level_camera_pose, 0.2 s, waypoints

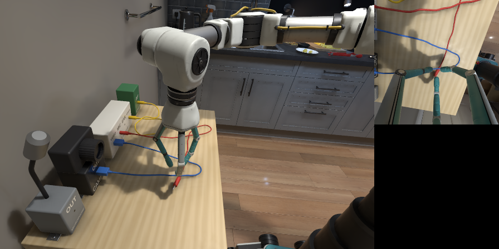R -2 393 360, -1 100 1, 93 1 -37, 24, tips 0 -19 200, 16 9 199, -16 9 200. Camera 445, 4 58 82, 100 -6 0
R499598340499600501593501463024t500500500i500500500m500500500

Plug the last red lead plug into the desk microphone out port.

R501602339500600501595500469024
